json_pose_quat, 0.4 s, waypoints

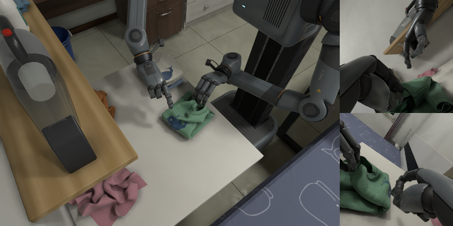R 530 -35 823, 3 22 -97, 16 96 22, 0, tips 35 78 94, 30 110 121, 6 40 65, -13 37 59. L 406 33 794, 77 23 -59, -56 -18 -81, 0, tips 17 -42 122, 24 -56 124, 6 -55 124, -13 -51 121. Base. Camera 816 426 1496, -33 -47 -82, -81 58 0
{"right": {"position": [0.530, -0.035, 0.823], "rotation": [0.005, 0.083, 0.990, 0.113], "gripper": 0.000, "thumb": [0.035, 0.078, 0.094], "index": [0.030, 0.110, 0.121], "middle": [0.006, 0.040, 0.065], "ring": [-0.013, 0.037, 0.059]}, "left": {"position": [0.406, 0.033, 0.794], "rotation": [0.362, -0.718, 0.528, -0.272], "gripper": 0.000, "thumb": [0.017, -0.042, 0.122], "index": [0.024, -0.056, 0.124], "middle": [0.006, -0.055, 0.124], "ring": [-0.013, -0.051, 0.121]}, "base": [0.000, 0.000, 0.000]}

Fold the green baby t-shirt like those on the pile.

{"right": {"position": [0.528, -0.018, 0.823], "rotation": [0.006, 0.082, 0.990, 0.114], "index": [0.029, 0.110, 0.121], "middle": [0.006, 0.040, 0.066], "ring": [-0.013, 0.038, 0.060]}, "left": {"position": [0.396, 0.030, 0.788], "rotation": [0.374, -0.712, 0.525, -0.279], "thumb": [0.018, -0.050, 0.119], "index": [0.023, -0.050, 0.122], "middle": [0.006, -0.052, 0.123], "ring": [-0.013, -0.052, 0.121]}}
